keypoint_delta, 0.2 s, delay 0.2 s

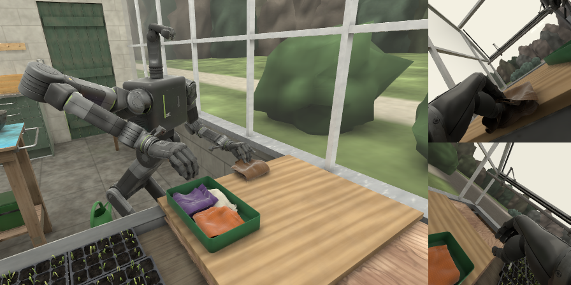R -85 358 675, 50 82 -26, 73 -57 -39, 19, tips 15 30 124, 21 64 126, 4 63 125, -12 64 122, -28 66 110. L 137 558 1175, 45 59 -67, -33 81 49, 0, tips 15 -34 125, 22 -48 125, 4 -46 125, -12 -47 122, -28 -91 109. Base. Camera 1379, -1 36 93, 100 4 0

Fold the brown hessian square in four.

R500500500496502502503497498t500500500i500500500m500501500r500500500l500500500 L509497486490517513492520511t501487496i499507497m500503499l500500500 B500500500
